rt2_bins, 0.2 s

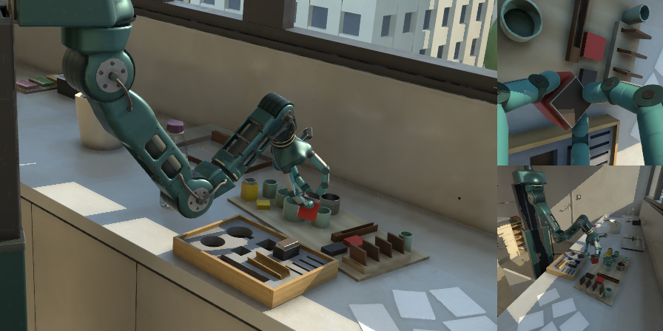R 602 120 993, 51 -26 -82, -2 -96 29, 33, tips 0 -31 152, 10 6 145, -28 16 152. Base. Camera -145 -1353 1663, 34 87 -35, 94 -34 7

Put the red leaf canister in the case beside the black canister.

0 108 118 127 124 127 101 223 128 128 128 128 128 128 128 128 128 128 128 128
